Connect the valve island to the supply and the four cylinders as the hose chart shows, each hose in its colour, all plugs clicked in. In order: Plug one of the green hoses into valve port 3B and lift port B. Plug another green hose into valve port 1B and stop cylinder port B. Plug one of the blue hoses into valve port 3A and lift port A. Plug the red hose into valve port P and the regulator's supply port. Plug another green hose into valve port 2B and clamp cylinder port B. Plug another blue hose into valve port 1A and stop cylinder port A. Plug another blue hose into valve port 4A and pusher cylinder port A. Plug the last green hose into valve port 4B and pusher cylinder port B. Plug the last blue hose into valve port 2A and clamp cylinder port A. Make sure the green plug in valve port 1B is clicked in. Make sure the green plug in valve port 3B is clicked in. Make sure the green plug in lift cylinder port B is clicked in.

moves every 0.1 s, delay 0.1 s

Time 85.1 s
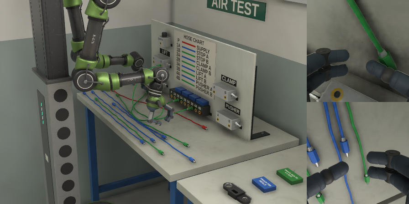C521 R512717740535594505582467546024t500479629i512520631m488520631e424655722 L494732892553584492455536582021t500519628i512480631m488480631e405659832

L479505488t500504503
L475505485
L473505485t500506504
L476505486t500507504
L482504490
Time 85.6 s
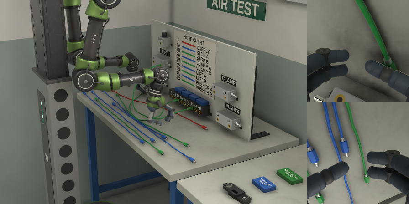C521 R512717740535594505582467546024t500479629i512520631m488520631e424655722 L485733886553585491455536582023t500521630i512480631m488480631e397659826

L491497496
L496491498
L498485499499497502500
L499481499498492505500t500499499
L498480499498487508500t500497498
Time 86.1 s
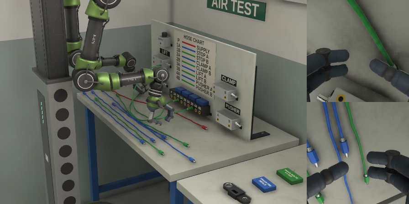C521 R512717740535594505582467546024t500479629i512520631m488520631e424655722 L483729885552585492452536580027t500524631i512480631m488480631e395659825

L498481500497485510500
L498483501497484511500
L497484502497484512500
L497485503497484512500
L496486503497484512500
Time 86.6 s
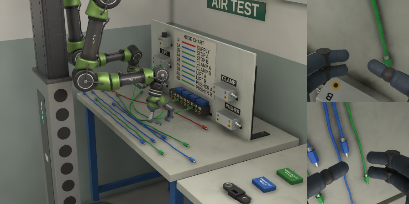C521 R512717740535594505582467546024t500479629i512520631m488520631e424655722 L482722886538592499429530564024t500522630i512480631m488480631e401659828

L496487504497484511500
L494487504497484511500
L493488506497484511500
L492489507497486511500
L492493507498488509500
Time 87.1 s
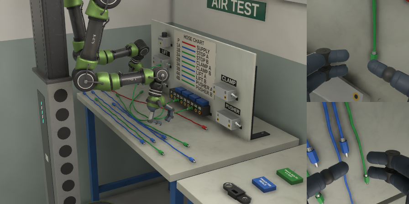C521 R512717740535594505582467546024t500479629i512520631m488520631e424655722 L479717889522597503412519544024t500522630i512480631m488480631e409658834

L493498505498491507500
L495501503499494504500
hold
hold
hold
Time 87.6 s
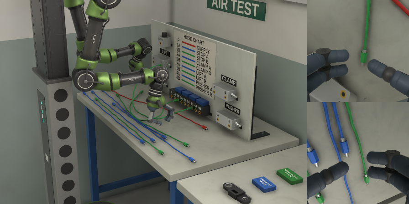C521 R512717740535594505582467546024t500479629i512520631m488520631e424655722 L478717890516599503408514536024t500522630i512480631m488480631e412658836

hold
hold
hold
L499500501
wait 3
L500502501
L501518511498500498500
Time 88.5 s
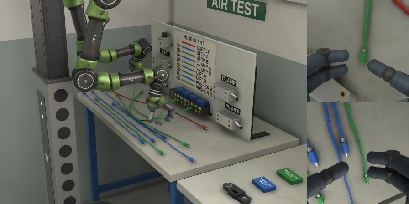C521 R512717740535594505582467546024t500479629i512520631m488520631e424655722 L478717891516599503408514536024t500522630i512480631m488480631e413657836

L502534521496499497500
L502540521496499496500
L501535514497499497500
L500526505
L499519501
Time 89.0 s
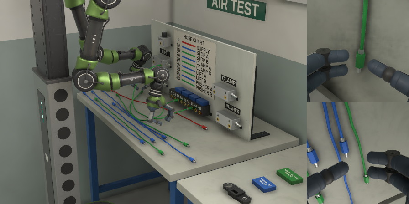C521 R512717741535594505582467546024t500479629i512520631m488520631e424655722 L479731897520598498408519534024t500522630i512480631m488480631e417656841

L499513499
L499509499
hold
hold
hold
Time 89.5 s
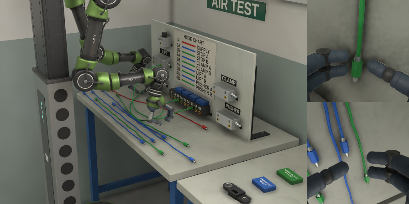C521 R512717740535594505582467546024t500479629i512520631m488520631e424655722 L479735897520598498408519534023t500520629i512480631m488480631e417656841

Lt500497501i500504500m500505500
L499502499t500496501i500505500
Li500505500m500505500
L499502499t500496501i500505500m500506500
Lt500496501i500505500m500505500
Lt500496501i500505500m500505500
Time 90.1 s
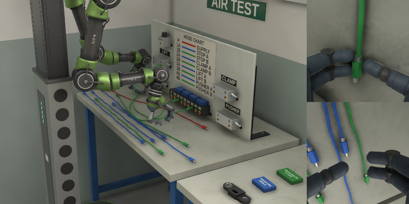C521 R512717740535594505582467546024t500479629i512520631m488520631e424655722 L479735897520598498408519534009t500514629i512487631m488486631e417656841

Lt500502501i500505500m500500499
Lt500498499i500502499m500504498
Lt500490494i500508495m500510495
Lt500483489i500513492m500515492
Lt500482487i500514491m500516491
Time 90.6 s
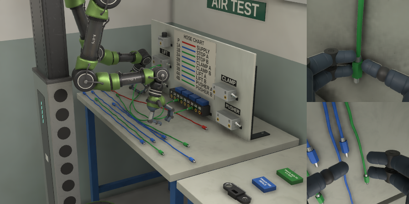C521 R512717740535594505582467546024t500479629i512520631m488520631e424655722 L479735897520598498408519534006t500512628i512489630m488488631e418656841

Lt500483488
hold
Lt500485490
hold
L499497500
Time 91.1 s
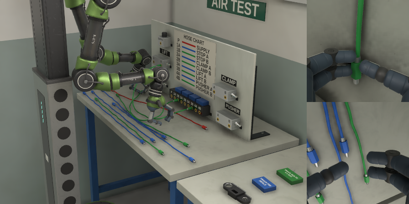C521 R512717740535594505582467546024t500479629i512520631m488520631e424655722 L479735897520598498408519534005t500510626i512489630m488487631e417656841

L499495500
L499494500
hold
hold
hold
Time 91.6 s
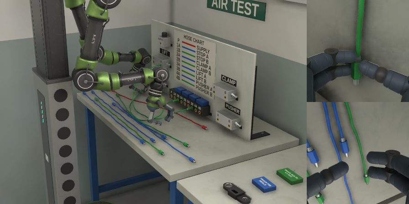C521 R512717740535594505582467546024t500479629i512520631m488520631e424655722 L479734897520598498408519534004t500509625i512489630m488486632e417656841

hold
L500494499
L499487499500501499500
L497480498498503498500
L494476496496505496500
L492474494494509493500
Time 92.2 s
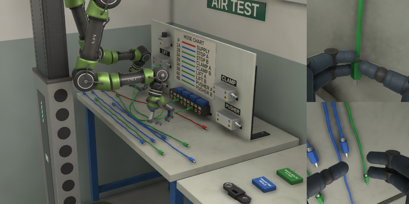C521 R512717740535594505582467546024t500479629i512520631m488520631e424655722 L478728897522597496409522536004t500509625i512489630m488486632e415657840

L492474493492512491500
L492475492491513490500
L493478490490514489500
L494481488489514489500
L495485486489515489500
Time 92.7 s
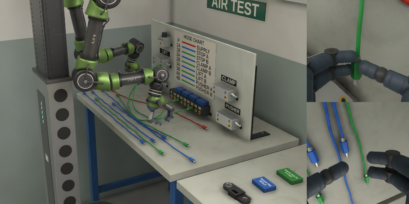C521 R512717740535594505582467546024t500479629i512520631m488520631e424655722 L475718893533592478422540548004t500509625i512489630m488486632e408658837

L498489483490514489500
L500493481490514489500
L504497482490514489500
L509501484489514488500
L514504489489514488500
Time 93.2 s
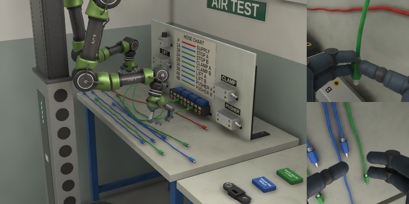C521 R512717740535594505582467546024t500479629i512520631m488520631e424655722 L477715885541580456442560555004t500509625i512489630m488486632e406658836

L518506494490514488500
L520507499490514489500
L522508503490514489500
L523509507490514489500
L523509509491513490500
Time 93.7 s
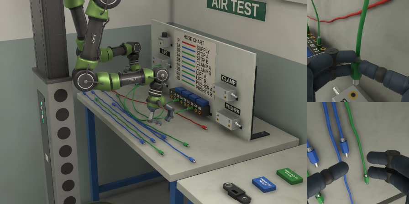C521 R512717740535594505582467546024t500479629i512520631m488520631e424655722 L486719884541564435465577554004t500509625i512489630m488486632e414656845

L521507509494509493500
L517505508497505496500
L512503506499502498500
L507502503
hold
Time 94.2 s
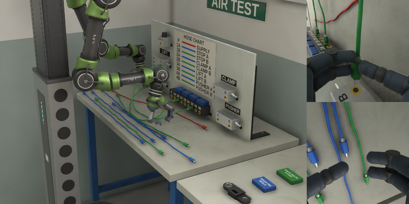C521 R512717740535594505582467546024t500479629i512520631m488520631e424655722 L493721888539557428476582552004t500509625i512489630m488486632e422652855

L501500500
hold
hold
hold
L503500501500503501500
L506500502500506502500
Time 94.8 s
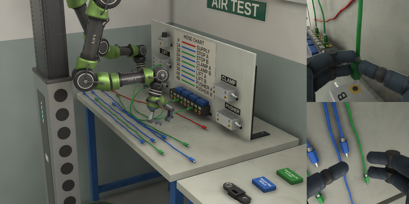C521 R512717740535594505582467546024t500479629i512520631m488520631e424655722 L493721888539557428475582552004t500509625i512489630m488486632e422651855

L507500503
L506500502
L504499502500501500500
L504499502
L504498502
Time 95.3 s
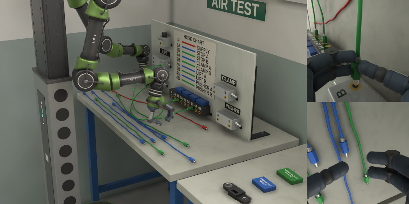C521 R512717740535594505582467546024t500479629i512520631m488520631e424655722 L496722889534558426477582553004t500509625i512489630m488486632e427649859

L504499502
L504499501
L504499502
hold
hold
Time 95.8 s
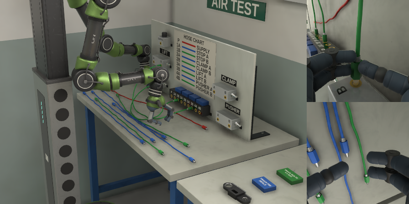C521 R511717740535594505582467546024t500479629i512520631m488520631e424655722 L497722889534558426477582553004t500509625i512489630m488486632e428648860

hold
L500498500
L496498498
L493498496
L490499494
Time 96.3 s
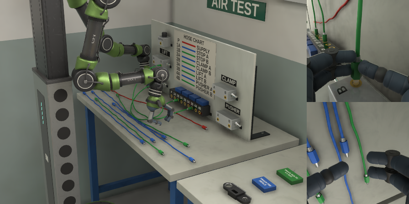C521 R512717740535594505582467546024t500479629i512520631m488520631e424655722 L497721889535558426477582553004t500509625i512489630m488486632e427649859

hold
hold
L497499498
hold
hold
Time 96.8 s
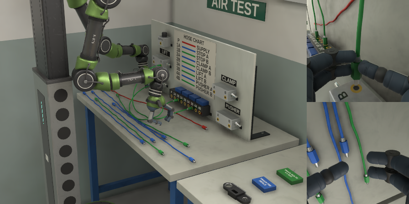C521 R512717740535594505582467546024t500479629i512520631m488520631e424655722 L494721888535558426477582553004t500509625i512489630m488486632e425650857

L502500500499501500500
L504501500499501501500
L505501501
L505500501
L505499502
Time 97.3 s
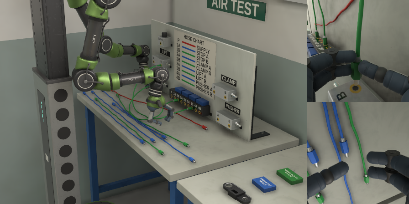C521 R512717740535594505582467546024t500479629i512520631m488520631e424655722 L496722888533557425477582552004t500509625i512489630m488486632e427648859

L504499502
L504499502
L504499502
L504498502
L503499501
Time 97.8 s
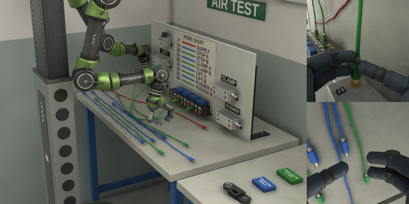C521 R512717740535594505582467546024t500479629i512520631m488520631e424655722 L498722889533557425477582552004t500509625i512489630m488486632e429647861

L503499501
hold
hold
hold
L503499502
L504499503500501501500
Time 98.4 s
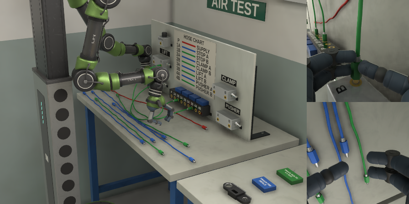C521 R512717740535594505582467546024t500479629i512520631m488520631e424655722 L498722890533557425477582552004t500509625i512489630m488486632e430647862

L507498504
L508498505
L511498506
L514497508
L514497508
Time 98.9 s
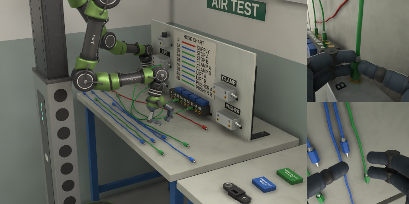C521 R511716740535594506582466546024t500479629i512520631m488520631e424655722 L499722890533557425476582552004t500509625i512489630m488486632e432644864

L514497509
hold
L510498507
L505498504
L500498502
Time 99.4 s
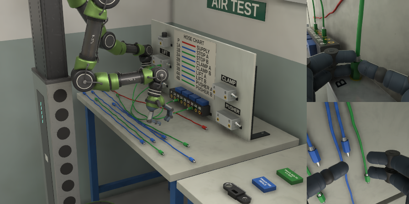C521 R511717740535594506582466546024t500479629i512520631m488520631e424655722 L500722891536557426475582552004t500509625i512489630m488486632e431645863

L498499500
L498499500
L498499499
hold
hold
L499499500
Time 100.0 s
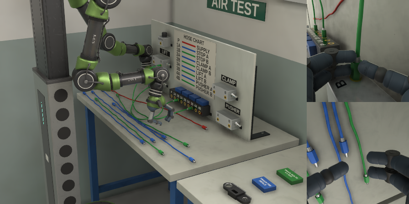C521 R512717740535594505582467546024t500479629i512520631m488520631e424655722 L500722891535557426476582552004t500509625i512490630m488486632e430646862

hold
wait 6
Lt500489494i500512493m500515490
L499499500t500498499i500504497m500507494
Lt500508503i500494499m500498497
L498499500t500512504i500491500m500494498
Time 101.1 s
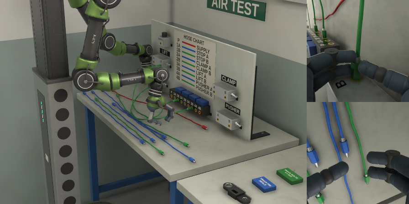C521 R512717740535594505582467546024t500479629i512520631m488520631e424655722 L500722890535557426476582552005t500510625i512489630m488485632e430646862

L496497502t500513505i500490501
R499500500 L493495503t500508503i500493501m500495499
L484491505t500503501i500497501m500498500
L473488504500500501500t500499500
L461487500501496502500
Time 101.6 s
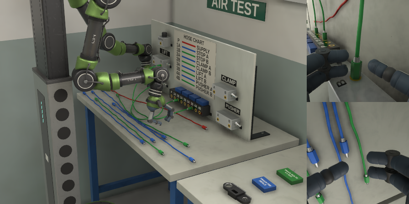C521 R512717741535594505582467546024t500479629i512520631m488520631e424655722 L496720892533558425476582552025t500522630i512480630m488480630e428647861

L455488494502491504500
L455491490503487506500
L459493490504484508500
L464494490504482509500
R500500499 L467495491504481509500
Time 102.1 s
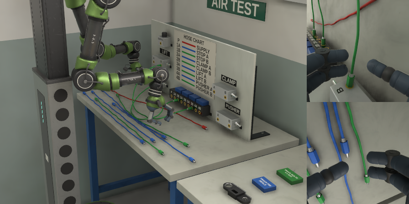C521 R511717740535594505582467546024t500479629i512520631m488520631e424655722 L479716890540564434461577551024t500521630i512480631m488480630e412656847

L468496491504480509500
L469497492504480509500
L470497492505481509500
L472496493505481509500
L472496494505481509500
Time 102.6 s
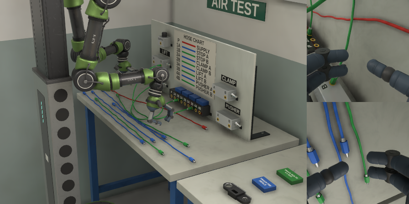C521 R512717740535594505582467546024t500479629i512520631m488520631e424655722 L466715887547574452438567541024t500521630i512480631m488480630e402659833

L473496496505481509500
L473497496505481509500
L474497497505481508500
L474497498505481508500
L474497499505481509500
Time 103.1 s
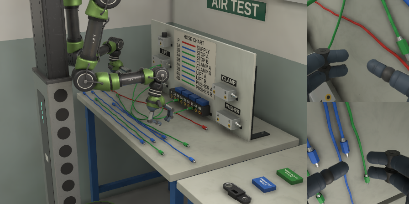C521 R512717740535594505582467546024t500479629i512520631m488520631e424655722 L453714886548584474419554522024t500521630i512480631m488480630e396659823

L474497501505480509500
L474497502504480509500
L474497504504480509500
L475497506505481509500
L475497508505481509500
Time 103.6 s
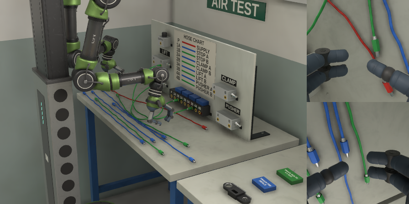C521 R511717740535594505582467546024t500479629i512520631m488520631e424655722 L443713887542590492409542502024t500521630i512480631m488480630e392658816

L476497510505481509500
L476497513505481509500
L476498516506481509500
L477498519507480508500
L477499521508480507500
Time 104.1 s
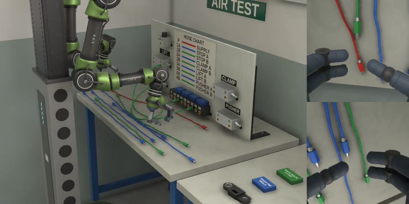C521 R511717740535594505582467546024t500479629i512520631m488520631e424655722 L432712893530595510407531478024t500521630i512480631m488480630e392658815

L477501524508480507500
L478503526507482507500
L481507525504486506500
L484510522500491505500
L490511515498495504500
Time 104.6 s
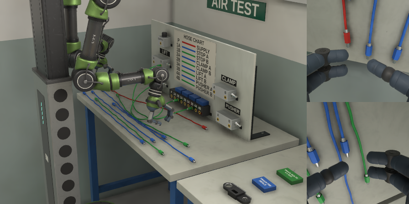C521 R511717740535594505582467546024t500479629i512520631m488520631e424655722 L423713904516596525413525457024t500521630i512480631m488480630e395659820

L494509508497498503500
hold
L499502500
hold
hold
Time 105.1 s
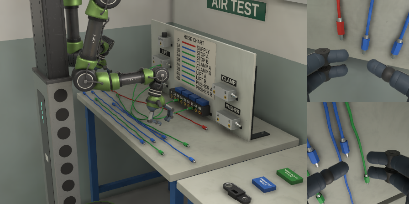C521 R511717740535594505582467546024t500479629i512520631m488520631e424655722 L421717907512597522414521454024t500521630i512480631m488480630e397659823

R499509500498499504500 L499504499
R498518500497498508500 L499507500499500500500
R497526500497497510500 L499510499498500501500
R497528499497497510500 L500511500497500501500
R498527499497497509500 L500511500
